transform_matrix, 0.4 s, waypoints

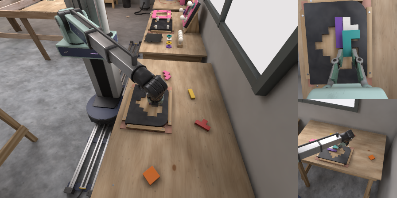R 480 585 70, -45 0 -89, 0 100 0, 24. Camera 977 604 642, -67 -8 -74, -11 99 0
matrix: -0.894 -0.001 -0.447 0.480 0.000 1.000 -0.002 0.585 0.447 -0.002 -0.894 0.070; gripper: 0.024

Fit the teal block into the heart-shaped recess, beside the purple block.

matrix: -0.894 -0.010 -0.447 0.480 -0.008 1.000 -0.006 0.585 0.447 -0.002 -0.894 0.059; gripper: 0.013
